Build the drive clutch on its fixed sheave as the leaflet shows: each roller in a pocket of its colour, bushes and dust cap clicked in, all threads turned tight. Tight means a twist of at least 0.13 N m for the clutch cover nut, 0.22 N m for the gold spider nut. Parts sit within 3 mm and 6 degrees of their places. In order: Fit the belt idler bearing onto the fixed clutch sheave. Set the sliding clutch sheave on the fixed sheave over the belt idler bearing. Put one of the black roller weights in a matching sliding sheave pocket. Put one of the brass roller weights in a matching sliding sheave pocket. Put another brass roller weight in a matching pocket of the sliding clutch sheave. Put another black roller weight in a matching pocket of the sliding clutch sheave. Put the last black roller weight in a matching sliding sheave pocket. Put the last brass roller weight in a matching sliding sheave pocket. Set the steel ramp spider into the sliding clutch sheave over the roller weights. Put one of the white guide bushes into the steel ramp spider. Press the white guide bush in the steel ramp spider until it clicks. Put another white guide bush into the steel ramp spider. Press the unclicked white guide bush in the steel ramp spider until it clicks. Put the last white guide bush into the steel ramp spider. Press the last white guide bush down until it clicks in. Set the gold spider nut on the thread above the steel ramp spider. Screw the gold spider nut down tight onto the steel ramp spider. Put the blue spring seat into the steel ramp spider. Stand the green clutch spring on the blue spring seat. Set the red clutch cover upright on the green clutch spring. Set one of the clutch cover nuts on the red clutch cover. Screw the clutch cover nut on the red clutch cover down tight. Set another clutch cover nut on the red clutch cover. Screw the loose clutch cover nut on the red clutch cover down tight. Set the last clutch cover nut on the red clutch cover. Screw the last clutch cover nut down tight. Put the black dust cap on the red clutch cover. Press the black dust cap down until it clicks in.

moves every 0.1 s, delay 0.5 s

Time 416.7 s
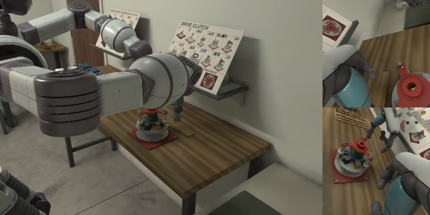C525 R518626490500600500503500600016t524533633i526584635m509555592e458557372 L504636554499600499405500532048t516490653i521395655m509446593e396547633

L490501506t499507500
L493501509t496507500
L497500511
L500501511t494504500
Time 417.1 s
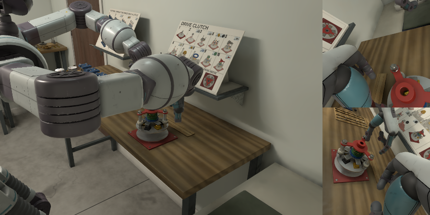C525 R518626489500600500503500600016t524533633i526584635m509555592e458557372 L502636550500600499405500532040t525481653i521395655m509446593e395545633

L504501511
L507501509t493500500
L510501506t494497500
L511501503t496495500
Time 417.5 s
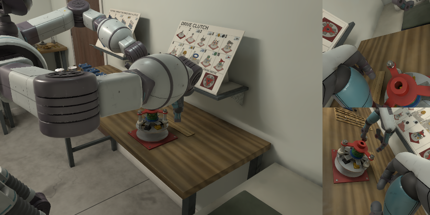C525 R518625489500600500503500600016t524533633i526584635m509555592e458557372 L498635553500600499405500531048t528489653i521395655m509446593e392545636

L511501498t499494500e507500494
L509500494t501494500e508497492
L507500491t503494500e508497492
L504500490t504496501e507501494
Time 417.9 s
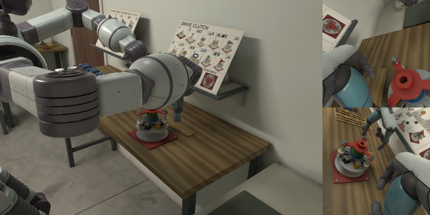C525 R518625489500600500503500600016t524533633i526584635m509555592e458557372 L500635556499600499405500531052t521494653i521395655m509446593e392546636

L500501489e505501496
L496501489t505499501
L492501490t507501500
L489501492t508504500
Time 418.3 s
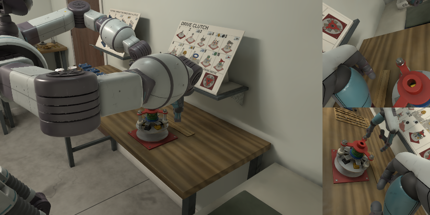C525 R518625489500600500503500600016t524533633i526584635m509555592e458557372 L504636555499600499405500532048t518489653i521395655m509446593e395546634

L488501496t507506500
L489500502t503508500
L490501506t501510500
L492501509t498510500
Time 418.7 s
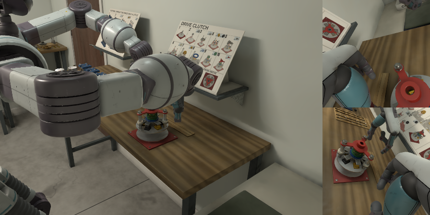C525 R518626490500600500503500600016t524533633i526584635m509555592e458557372 L504635552499600499405500532041t517482653i521395655m509446593e396546633

L496501511t497508500
L498501512e493497505
L498501513t497502500
L493500512t498499500
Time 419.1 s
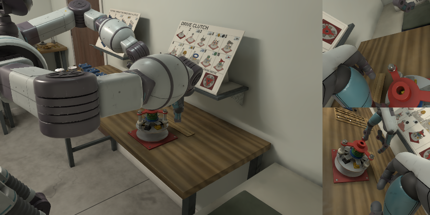C525 R518626489500600500503500600016t524533633i526584635m509555592e458557372 L500635550499600499405500532042t527484653i521395655m509446593e394545634

L486500509t498496500
L483499506t498495500
L489499503
hold
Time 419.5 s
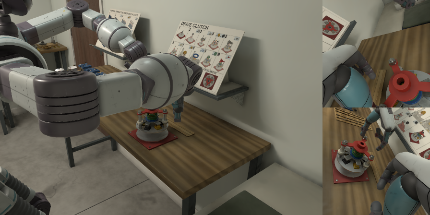C525 R518625489500600500503500600016t524533633i526584635m509555592e458557372 L498636555500600499405500532052t524494653i521395655m509446593e391545637

hold
hold
hold
L498500500500486500500i500501499e502513502
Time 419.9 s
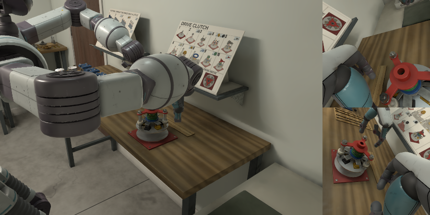C525 R518625489500600500503500600016t524533633i526584635m509555592e458557372 L493636558500600499405500532049t522490653i521395655m509446593e386545640

L497500501500471500500t500496495i500505493
L498500501500462500500t501492488i501508488
L499499501501461499500t502489482i503509484
L499501499502461499500t502492485i503508487e523497480
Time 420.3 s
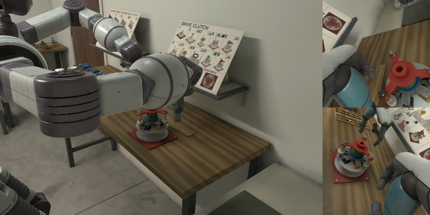C525 R518626489500600500503500600016t524533633i526584635m509555592e458557372 L493636558500600499405500532047t522489653i521395655m509446593e386545640

L498504499501461500500t501492491i502509493
L498506499501460500500t500492497i501509498e529499473
L497510500501460500500t500492499i501506500e530503472
L497510499502461500500t500502501i500501499e531504469
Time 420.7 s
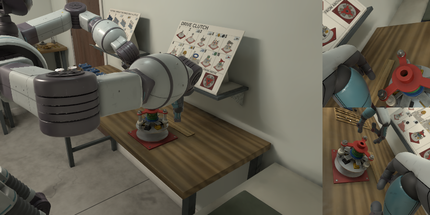C525 R518625490500600500503500600016t524533633i526584635m509555592e458557372 L492636559499600498400499493036t522482645i522403645m509446593e390548639

L498510499502462500500t500502499i500502498m500500498e529510471
L499506499502474500500t500501500i500501500m500499500e520507479
Lt500496499
L499500501501498501500t500495500
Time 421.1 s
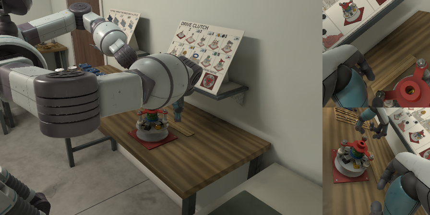C525 R518626489500600500503500600016t524533633i526584635m509555592e458557372 L491637558501600498419499442021t524471634i525415636m509446593e400549629

L499500501t500499500i500501500
hold
L499501500t500497500i500505500
L497501501t500496500
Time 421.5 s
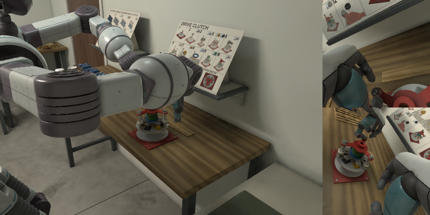C525 R518626489500600500503500600016t524533633i526584635m509555592e458557372 L490641558501600499450500413019t524471633i526416635m509445592e408552622

Lt500495500i500505500
Lt500496500i501505500
Li500505500
Lt500502500i501505500
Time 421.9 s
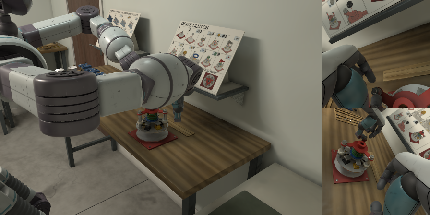C525 R518625489500600500503500600016t524533633i526584635m509555592e458557372 L490641558501600499451500413017t524469633i526417635m509445593e408551621

Li501505500
L500500500500501500500i501505500
L500500500500507500500i500505500
L500500500500513500500i500505500
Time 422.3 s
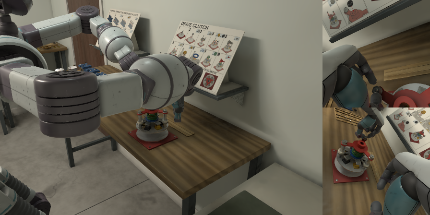C525 R518625489500600500503500600016t524533633i526584635m509555592e458557372 L489641559501600500450500413009t524464634i526424636m509445593e408551622

L500500500500517500500t501493497i501506496m500501499
L500500499499519500500t502483493i503514491m500501496e488496512
L501500499499519500500t503475488i505521484
L501499499499519500500t503475488i505522484m500500496
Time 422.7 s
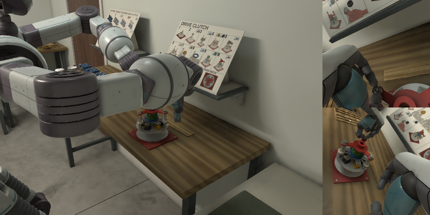C525 R518626489500600500503500600016t524533633i526584635m509555592e458557372 L489641559501600500447500415008t524466634i527430636m509445593e407551623

L501500499500519500500t503473487i506525483m500500496
L501500499500519500500i506526482m500500496e487500513
L501501499500519500500m500500496
L500501498499518500500t503474486m500500496e487499512
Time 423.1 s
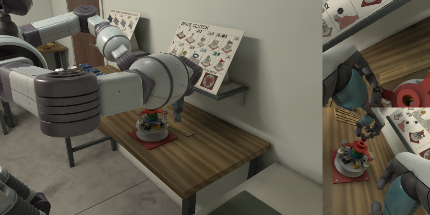C525 R518625490500600500503500600016t524533633i526584635m509555592e458557372 L490641559500600499428500431004t525463633i527431635m509446590e403550627

L500501498499518500500
L500501498499519500500m500500496
L500501498500519500500
L500501498500518500500e490501509
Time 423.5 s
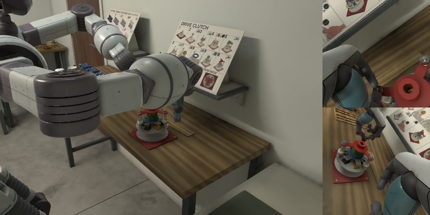C525 R518625489500600500503500600016t524533633i526584635m509555592e458557372 L490640559500600500414500450003t525462634i527431636m509446586e397550633

L500502498500518500500t503474485m500499498
L499502498499519500500e491497506
L499502498499519500500
L499502497499519500500
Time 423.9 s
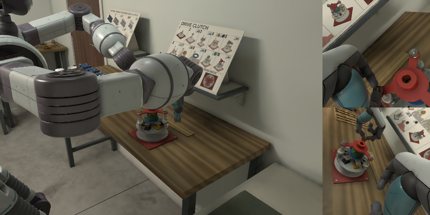C525 R518626490500600500503500600016t524533633i526584635m509555592e458557372 L490640558500600499403500474003t525462634i527431637m509446581e392550637

L499502497500518501500
L498502497500518501500
L498502497500519501500
L498502497499519500500e497499502
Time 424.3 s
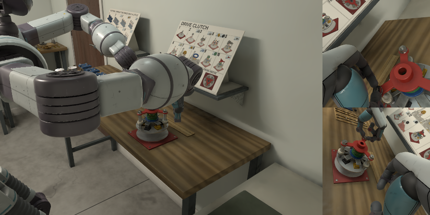C525 R518625489500600500503500600016t524533633i526584635m509555592e458557372 L491640558500600499400500500003t525462634i527431637m509445579e389549640

L498502497500519500500
L497502497500519501500
L498502497500519501500
L497502497499518501500
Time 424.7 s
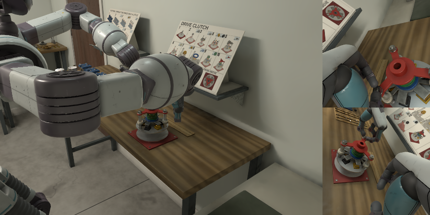C525 R518626489500600500503500600016t524533633i526584635m509555592e458557372 L491640558500600500403500526003t525462634i527431637m509445579e387549641

L497502497499518501500
L497502497500519501500
L497502497500519501500e503524502
L496502497500519501500
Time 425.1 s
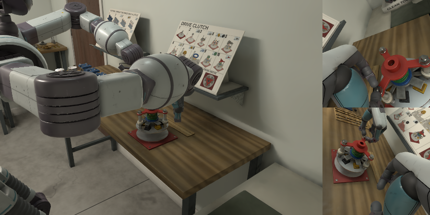C525 R518626489500600500503500600016t524533633i526584635m509555592e458557372 L491640557500600500415500553003t525462634i527431637m509445579e386550642

L496502498500513501500
hold
hold
L499499500500500500500
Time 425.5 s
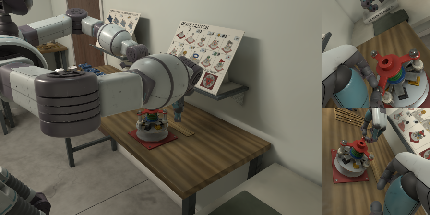C525 R518626489500600500503500600016t524533633i526584635m509555592e458557372 L492640557500600500432500573003t525462634i527431637m509445579e387560643

hold
hold
hold
hold
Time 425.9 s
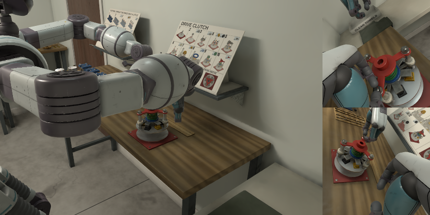C525 R518626489500600500503500600016t524533633i526584635m509555592e458557372 L492640557500600500440500580003t525462634i527431637m509445579e387564643

L500500500500500500500
hold
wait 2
L500500500
hold
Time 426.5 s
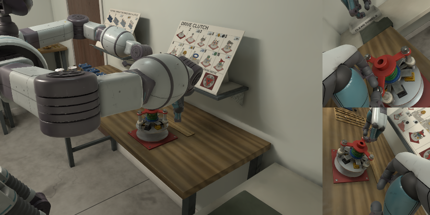C525 R518625489500600500503500600016t524533633i526584635m509555592e458557372 L492640557500600500440500580003t525462634i527431637m509445579e387564643

hold
Lt501474485i506527479m500499500
Lt501479489i505522484
Lt500491496i502509495m500500501
Lt500501500i499500500m500501500
Li500499500
Lt500501500
Lt500501500i500499500
Lt500503500i499498500
Lt500506500i499492499m500501504
Lt500508500i499486498m500500507
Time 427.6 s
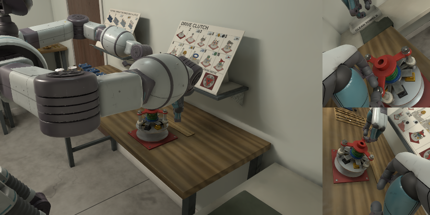C525 R518626489500600500503500600016t524533633i526584635m509555592e458557372 L492640557500600500440500580005t525463634i527430637m509445579e387564643

Lm500501510
Lt499501499i499494499m500500508
Lt499498500m499500507
Lt499497500i500501500
Lt500497500
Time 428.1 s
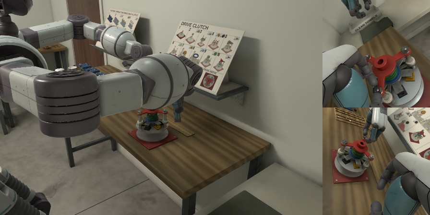C525 R518626489500600500503500600016t524533633i526584635m509555592e458557372 L492640557500600500440500580014t525469634i526422636m509446582e387564643

L500499500m500500501
L499490500
L498480500t500499500
L499474500
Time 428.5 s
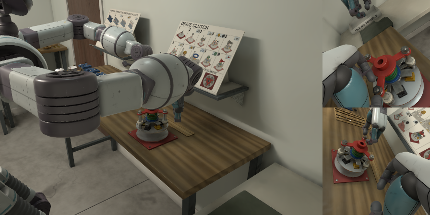C525 R518626489500600500503500600016t524533633i526584635m509555592e458557372 L492640557500600500440500580018t524469633i525416635m508446592e387564643

L499477499e499487499
L500485499
L500494500
hold
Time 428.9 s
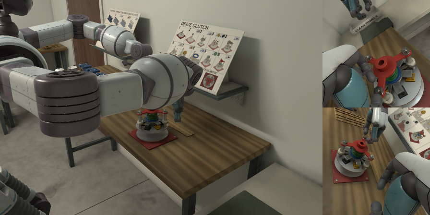C525 R518626489500600500503500600016t524533633i526584635m509555592e458557372 L492636557500600500440500580015t524467633i526417635m508446592e387562644

hold
L500500500
Lt500503504i499496506
Lt500514514i497483516
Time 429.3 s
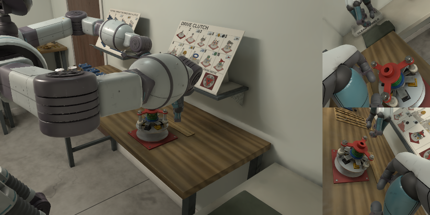C525 R518626489500600500503500600016t524533633i526584635m509555592e458557372 L491630557500600500440500580015t524467633i526417635m508446592e386559644

Lt501532519i496466518
Lt500539514i497461510
Lt498532505i500476502
Lt497517499i501488498
Lt497507499i500496499
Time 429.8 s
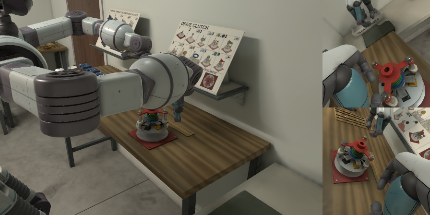C525 R518625489500600500503500600016t524533633i526584635m509555592e458557372 L491630557500600500440500580018t524468636i525414639m508446592e386559644

hold
hold
L495501511500499500500t500494502i500502501
L490503522500497500500t500490502i500505502
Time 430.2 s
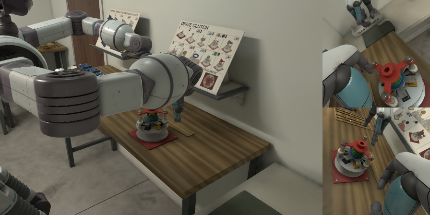C525 R518626489500600500503500600016t524533633i526584635m509555592e458557372 L491630557500600500440500580079t523510653i522374654m508446592e386559644

L485504531500496500500t500488501i500508502e476501516
L484504534500496500500t500489500i500510501e474499516
L484504534500497500500t500491499i500509500e472503517
L484506533500497500500t500491500i500508499e474505515
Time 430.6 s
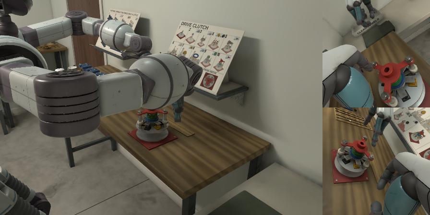C525 R518626489500600500503500600016t524533633i526584635m509555592e458557372 L491630557500600500440500580085t521514652i521370653m508446592e385559644

L484507533t500490500i500508499e472505515
L485506533500498500500t500489500i500509500e474505513
L484509533t500489500i500510500e473508513
L484510533500499501500t500490500i500511500e474509512
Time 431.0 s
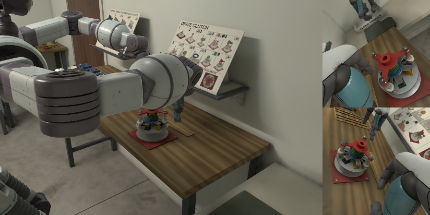C525 R518625490500600500503500600016t524533633i526584635m509555592e458557372 L485631569500600500436500577065t521499654i522382656m508446592e374559651

L484509533500499501500t500491500i500511500e474508511
L485509532t500492500i500511500e475509510
L485509532t500492500i501511500e476508509
L485510532500499500500t501492499i501510499m500500499e476508508
